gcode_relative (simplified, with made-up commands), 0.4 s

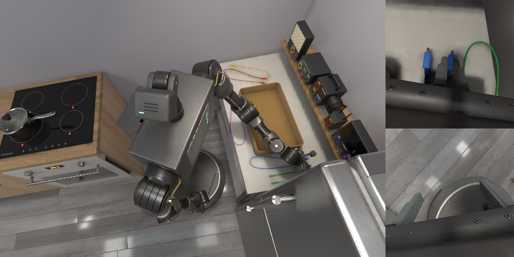R 121 -251 496, -27 -40 -88, -96 11 24, 110. L 674 199 796, 63 18 -75, 28 -96 0, 10. Base. Camera 276 -264 1968, -23 36 -90, 93 36 -9

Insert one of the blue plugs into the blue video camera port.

T2 G91 G1 X-13.6 Y-10.2 Z38.7 A0.3 B-1.0 C-1.5 S0.0
